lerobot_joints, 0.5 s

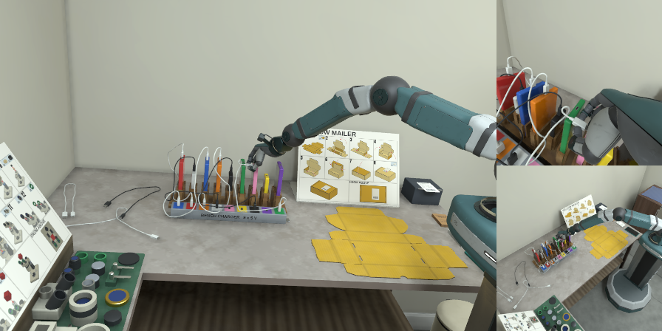R joints 53 71 58 4 41, 564 -613 160, 48 1 -88, 10 -99 4, 2, tips 17 35 107, 18 58 108, 7 45 63. Torso joints 767. Base. Camera 695 742 707, -9 -93 -37, -99 6 10
{"j1.pos": 52.9, "j2.pos": 70.9, "j3.pos": 58.1, "j4.pos": 3.6, "j5.pos": 40.5, "grip.pos": 2, "thumb_x.pos": 16.8, "thumb_y.pos": 35.0, "thumb_z.pos": 106.9, "index_x.pos": 18.3, "index_y.pos": 58.3, "index_z.pos": 107.9, "middle_x.pos": 6.6, "middle_y.pos": 45.0, "middle_z.pos": 63.3, "t1.pos": 767.3, "forward.pos": 0.0, "left.pos": 0.0, "turn_left.pos": 0.0}

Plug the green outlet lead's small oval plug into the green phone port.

{"j1.pos": 52.5, "j2.pos": 71.2, "j3.pos": 57.6, "j4.pos": 3.1, "j5.pos": 41.2, "grip.pos": 0, "thumb_x.pos": 18.3, "thumb_y.pos": 40.2, "thumb_z.pos": 105.1, "index_x.pos": 18.6, "index_y.pos": 54.4, "index_z.pos": 106.0, "middle_x.pos": 6.6, "middle_y.pos": 44.0, "middle_z.pos": 64.7, "t1.pos": 767.3, "forward.pos": -0.1, "left.pos": 0.0, "turn_left.pos": 0.0}
